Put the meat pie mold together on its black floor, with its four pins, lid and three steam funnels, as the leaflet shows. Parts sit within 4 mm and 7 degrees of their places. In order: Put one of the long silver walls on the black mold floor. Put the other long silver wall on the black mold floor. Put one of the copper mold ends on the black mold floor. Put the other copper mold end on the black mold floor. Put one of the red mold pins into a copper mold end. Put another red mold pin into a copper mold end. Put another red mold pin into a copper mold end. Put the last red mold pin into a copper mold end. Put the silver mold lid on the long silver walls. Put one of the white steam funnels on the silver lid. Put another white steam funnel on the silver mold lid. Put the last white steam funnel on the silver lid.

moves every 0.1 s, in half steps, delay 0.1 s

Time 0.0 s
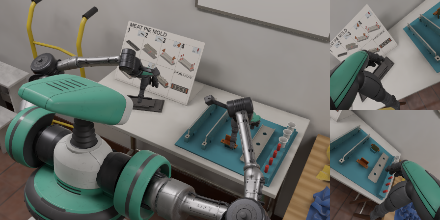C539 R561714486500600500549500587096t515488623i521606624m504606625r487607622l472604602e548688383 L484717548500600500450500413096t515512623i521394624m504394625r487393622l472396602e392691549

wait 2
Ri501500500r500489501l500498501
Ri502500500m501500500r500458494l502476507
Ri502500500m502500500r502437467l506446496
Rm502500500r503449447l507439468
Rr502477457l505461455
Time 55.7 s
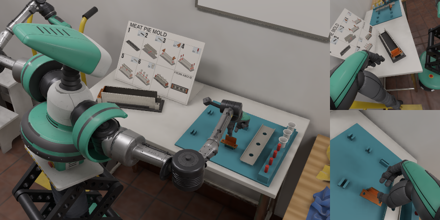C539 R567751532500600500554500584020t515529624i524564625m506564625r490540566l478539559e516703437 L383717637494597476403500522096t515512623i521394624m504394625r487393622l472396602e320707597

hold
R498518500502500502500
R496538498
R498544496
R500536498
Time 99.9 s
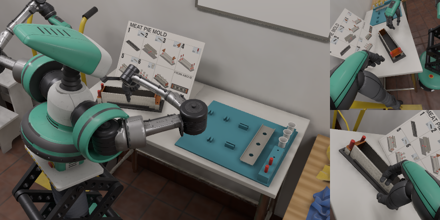C539 R463748581501600506493494600026t515527624i524567625m506567625r490540566l478539559e524703493 L383717637495597476403500522096t515512623i521394624m504394625r487393622l472396602e320708597

R594500446498522500500e507500401
R592500446498524500500e502504403
R592500446498524500500e494504406
R592500448498522500500e488502409
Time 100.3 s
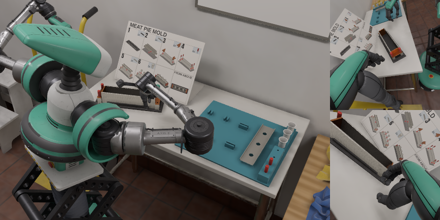C539 R483748569501600505510495599026t515527624i524567625m506567625r490540566l478539559e526703471 L383717637494597476403500522096t515512623i521394624m504394625r487393622l472396602e320708597

R592500446498522500500e482502411
R592500446498524500500e479506418
R592498446498524500500e475502424
R592500446498524500500
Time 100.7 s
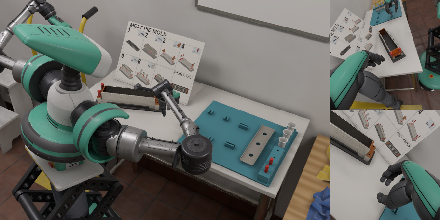C539 R500748559502600504525496597026t515527624i524567625m506567625r490540566l478539559e522704451 L383717637494597476403500522096t515512623i521394624m504394625r487393622l472396602e320708597

R592498448500524500500
R592498446498522500500
R592500446498522500500
R592500446500524500500
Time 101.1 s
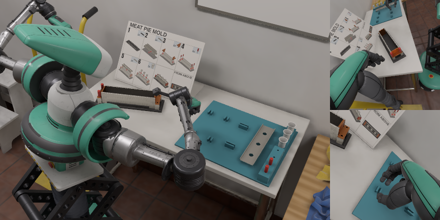C539 R523747546502600503544496590026t515527624i524567625m506567625r490540566l478539559e516705437 L383717637494597476403500522096t515512623i521394624m504394625r487393622l472396602e320708598

R590500446500524500500
R590500446498522500500
R592498448498522500500
R592498448498524500500
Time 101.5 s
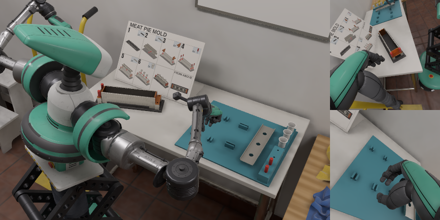C539 R543748534502600502559497581026t515527624i524567625m506567625r490540566l478539559e511706430 L383717637494597476403500522096t515512623i521394624m504394625r487393622l472396602e320708598

R590500446500524500500
R590500446500524500500
R590498446500524500500
R590498448498524500500e507494505
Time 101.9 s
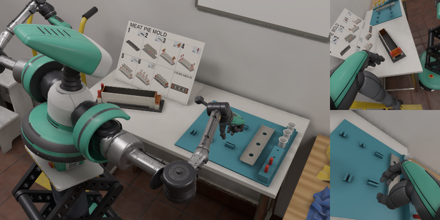C539 R560748524501600502571498571026t515527624i524567625m506567625r490540566l478539559e509706428 L383717637494597476403500522096t515512623i521394624m504394625r487393622l472396602e320708598

R592500448498522500500e507492507
R592498448500522500500
R590500446500524500500
R586500450498522498500
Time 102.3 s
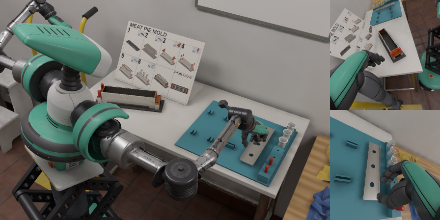C539 R583747511500600501583499556026t515527624i524567625m506567625r490540566l478539559e511705430 L383717637494597476403500522096t515512623i521394624m504394625r487393622l472396602e320708597

R580502455498520498500
R555508469500514498500
R529514483500508498500
R511510493
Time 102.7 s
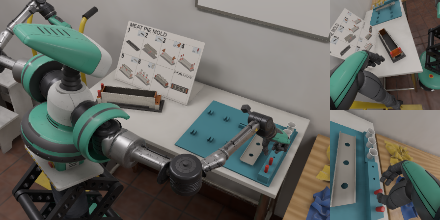C539 R600748502500600501590500543026t515527624i524567625m506567625r490540566l478539559e514706434 L383717637494597476403500522096t515512623i521394624m504394625r487393622l472396602e320708597

hold
hold
hold
R500518500500502500500
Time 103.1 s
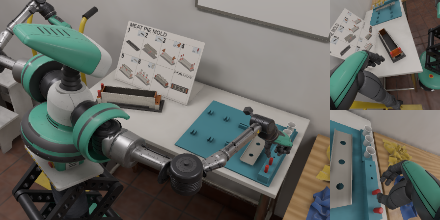C539 R601750501501600500591499542026t515527624i524567625m506567625r490540566l478539559e514706435 L383717637494597476403500522096t515512623i521394624m504394625r487393622l472396602e320708597

R498536502
R498542502
R500536500
R500520500
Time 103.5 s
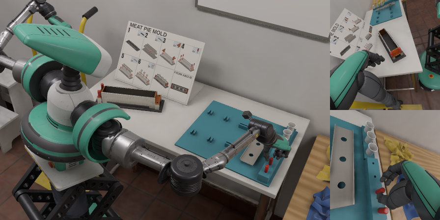C539 R601756501501600500591499541026t515527624i524567625m506567625r490540566l478539559e514707435 L383717637494597476403500522096t515512623i521394624m504394625r487393622l472396602e320708597

hold
hold
Rt500502500i500498500m500497500
Rt500504500i500496500m500495500
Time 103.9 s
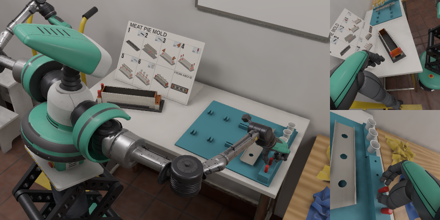C539 R601758501501600501591499541025t515527624i524567625m506567625r490540566l478539559e514708435 L383717637494597476403500522096t515512623i521394624m504394625r487393622l472396602e320708597

hold
Rt500504500i500496500m500495500
Rt500503500i500496500m500495500
Rt500503500i500496500m500495500
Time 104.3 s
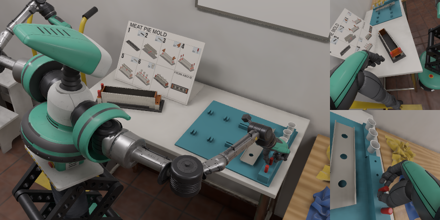C539 R601758501501600501591499541016t516531624i524563625m506561625r490540566l478539559e514708435 L383717637494597476403500522096t515512623i521394624m504394625r487393622l472396602e320708597

Rt499503500i500496500m500495500
Rt499504500i500496500m500495500
Rt500499500i500496500m500499500
Rt500499500i500496500m500501499
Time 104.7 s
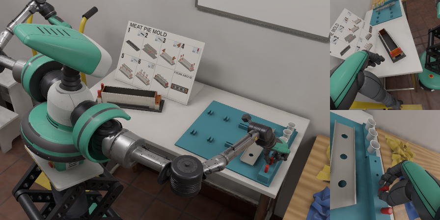C539 R601758501501600501591499541009t515533625i524558625m506557626r490540566l478539559e514707435 L383717637494597476403500522096t515512623i521394624m504394625r487393622l472396602e320708597

Ri500495500m500501499
Ri500495500
Rt500503500i499500500m500499500
Rt500508498i499499499m500496499r500500498l501500499
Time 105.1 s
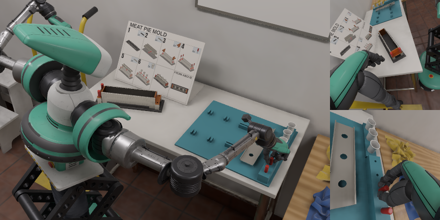C539 R601758501501600501591499541008t515532625i524552625m506558625r490540566l478539559e514708435 L383717637494597476403500522096t515512623i521394624m504394625r487393622l472396602e320708597

Rr500500497l501500497
R500494500
R500484500r500500497l500500497
R500466500i500498499m500496498r500500497
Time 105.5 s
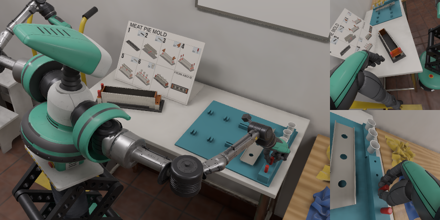C539 R601758501501600501591499541005t516535624i523553625m506558626r490540563l479539557e514707435 L383717637494597476403500522096t515512623i521394624m504394625r487393622l472396602e320708597

R498448500l500501498
R492432505500498502500
R485426513500496502500i499499500r500501498l500501499
R471440531500494500500
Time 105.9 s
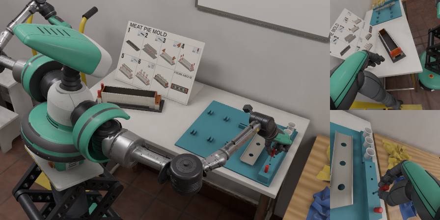C539 R600746502500600501591500542005t516535624i524552624m507557625r490540561l479540554e514706435 L383717637494597476403500522096t515512623i521394624m504394625r487393622l472396602e320708597

R454462548500490500500
R439480562500486500500e502490502
R430494570500484502500e502490504
R428498573500484502500
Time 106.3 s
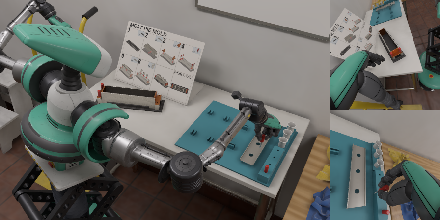C539 R591739511501600501588499548005t516535624i523552625m507557625r491541559l479540554e515704435 L383717637494597476403500522096t515512623i521394624m504394625r487393622l472396602e320708597

R426500575500484502500
R426500575500484500500
R426500575500482500500
R426500575500482502500
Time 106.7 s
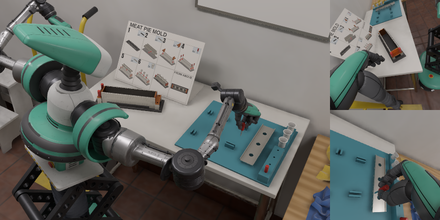C539 R573738529500600501580499560005t516535624i523552625m507557625r491541559l479540554e516703437 L383717637494597476403500522096t515512623i521394624m504394625r487393622l472396602e320708597

R426498575500484502500
R426498575502484500500e517494537
R426500573502484500500e518492541
R428500573500484502500e518490545
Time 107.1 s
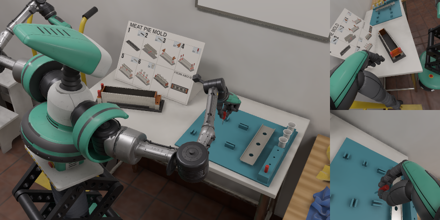C539 R556738545500600501572499569005t516535624i523552625m507557625r491541559l479540554e520703444 L383717637494597476403500522096t515512623i521394624m504394625r487393622l472396602e320708597

R426500575500482502500
R426498575500482500500
R426500573500484500500
R426498575502484500500
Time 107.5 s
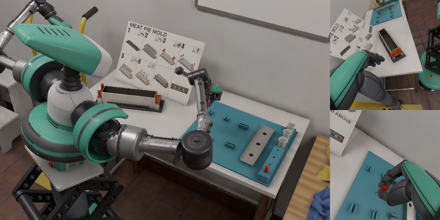C539 R540739561499600500563500578005t516535624i523552625m507557625r491541559l479540554e524701455 L383717637494597476403500522096t515512623i521394624m504394625r487393622l472396602e320708597

R426500575502484502500e510490565
R426500573500484502500e506488572
R426498573500484500500e503490576
R426500575502484500500e500496572
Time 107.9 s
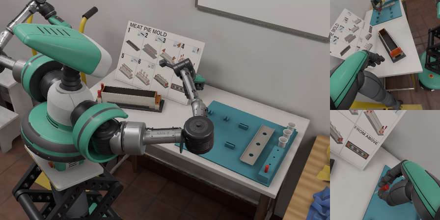C539 R524739577498600500553501585005t516535624i523552625m507557625r491541559l479540554e526700470 L383717637494597476403500522096t515512623i521394624m504394625r487393622l472396602e320707597

R426498575502482500500e495494577
R426500573502482500500i500499500m499495498r499501500e491496577
R426498573502484500500e485496580
R426500573502484500500e481498578
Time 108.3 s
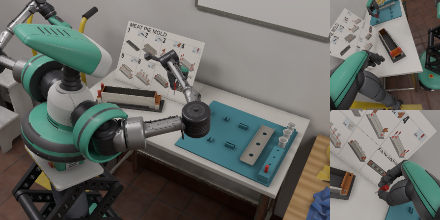C539 R508739594499600501541500591005t516535624i523553625m506557625r490541559l478540554e525698487 L383717637494597476403500522096t515512623i521394624m504394625r487393622l472396602e320708597

R430504568502484502500e476498574
R448520549500490502500e482508552
R470534529500494500500
R489542513
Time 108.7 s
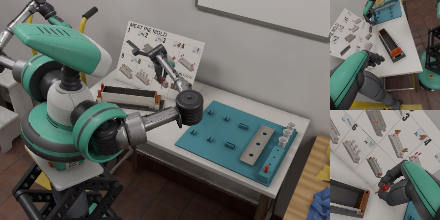C539 R495741606498600500532500595005t516535624i523552625m506557625r490542559l478540554e521698503 L383717637494597476403500522096t515512623i521394624m504394625r487393622l472396602e320708597

R496538504502498500500
R500522500
R500508498t499504499
hold
